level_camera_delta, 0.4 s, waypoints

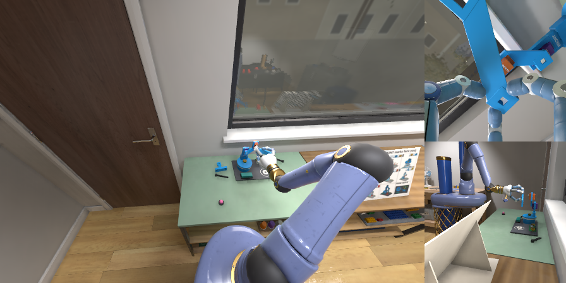R 274 583 588, -15 11 98, -94 30 -18, 27, tips 0 -20 131, 22 11 132, -17 10 130. Base. Camera 1622, 0 66 75, 100 0 0

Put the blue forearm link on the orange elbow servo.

R503500518503503503485t500502499i483494488m510501497 B500500500
